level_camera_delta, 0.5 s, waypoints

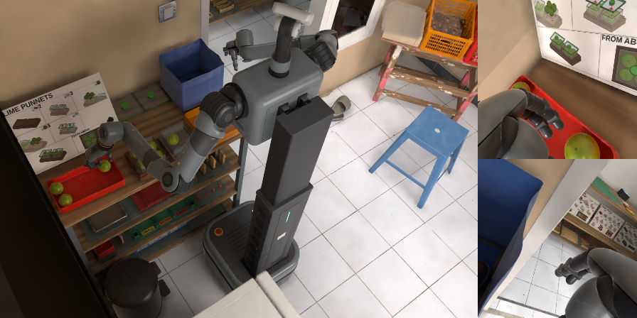R 82 1588 1673, 3 100 -8, -32 9 94, 96, tips 17 -13 122, 29 104 124, 6 107 125, -13 40 67. L -446 1648 1101, 19 98 7, 95 -20 26, 52, tips 17 -13 124, 27 -82 125, 6 -82 124, -13 -41 66. Base. Camera 1726, 6 82 57, 100 -7 0

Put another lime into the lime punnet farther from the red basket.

R500500500t500501500i500501500m500499500r500500500 L500543507502497490501t500501500i500500500r500501500 B501500500
